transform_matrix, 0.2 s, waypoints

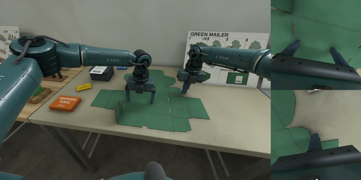R 600 -182 18, -1 1 -100, 0 -100 -1, 0. L 499 49 15, 0 0 -100, 0 -100 0, 105. Base. Head 9 38. Camera 112 13 382, 78 12 -62, 15 -99 0
right matrix: 1.000 0.002 -0.005 0.600 0.002 -1.000 0.009 -0.182 -0.005 -0.009 -1.000 0.018; gripper: 0.000
left matrix: 1.000 -0.003 0.003 0.499 -0.003 -1.000 0.000 0.049 0.003 0.000 -1.000 0.015; gripper: 0.105
base: 0.000 0.000 0.000
head: 0.151 0.670

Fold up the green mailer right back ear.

right matrix: 1.000 0.001 -0.005 0.602 0.001 -1.000 0.008 -0.173 -0.005 -0.008 -1.000 0.015
left matrix: 1.000 -0.004 -0.004 0.499 -0.004 -1.000 0.003 0.049 -0.004 -0.003 -1.000 0.001
